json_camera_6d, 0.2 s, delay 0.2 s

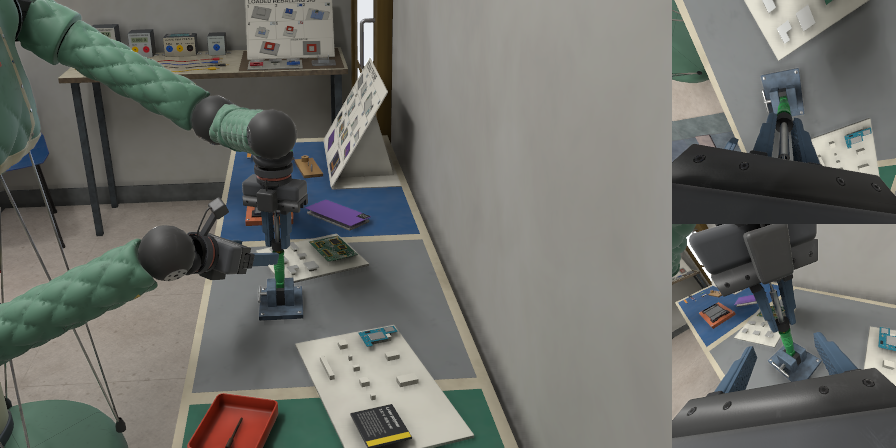R -150 51 1336, 57 2 82, 79 24 -56, 80. L -110 31 1383, 2 91 42, 94 13 -32, 22. Base. Camera 743, -2 -91 -42
{"right": {"position": [-0.150, 0.051, 1.336], "rotation": [0.211, -0.970, -0.118, 0.795, 0.241, -0.557], "gripper": 0.080}, "left": {"position": [-0.110, 0.031, 1.383], "rotation": [0.341, -0.397, 0.852, 0.940, 0.126, -0.317], "gripper": 0.022}, "base": [0.000, 0.000, 0.000]}

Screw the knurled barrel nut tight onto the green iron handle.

{"right": {"position": [-0.150, 0.051, 1.336], "rotation": [0.211, -0.970, -0.119, 0.795, 0.241, -0.557], "gripper": 0.080}, "left": {"position": [-0.110, 0.031, 1.383], "rotation": [0.889, -0.202, 0.411, 0.458, 0.362, -0.812], "gripper": 0.000}, "base": [0.000, 0.000, 0.000]}
